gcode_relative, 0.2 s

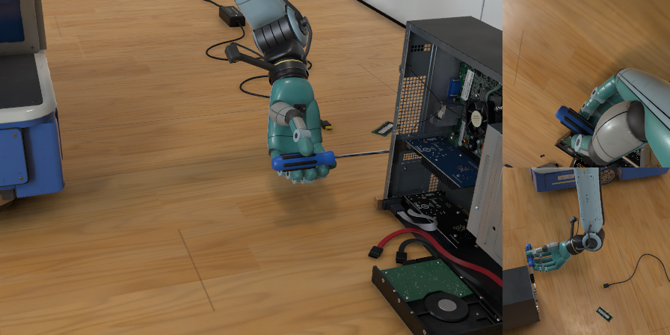R 433 617 92, 100 -6 0, 0 -10 -100, 18, tips 19 38 148, 26 75 149, 5 74 149, -15 72 145, -33 70 130. Camera 1283 236 573, -83 29 -47, 32 95 3

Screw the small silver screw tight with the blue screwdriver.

G91 G1 X0.7 Y0.1 Z-4.2 A1.5 B-0.1 C-0.1 S3.5
